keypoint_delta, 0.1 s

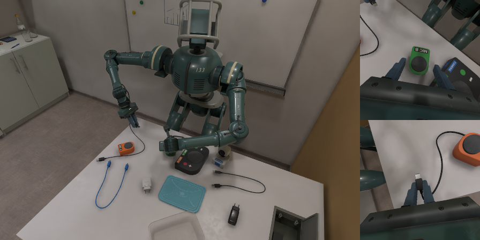R -243 861 977, 36 91 -23, -52 -1 -85, 15. L -26 844 791, -4 75 67, 100 -1 6, 72. Base. Camera 907, 2 64 77, 100 -3 0

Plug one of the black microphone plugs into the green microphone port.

R500500500492500486508500512 L500521509494500501503500500
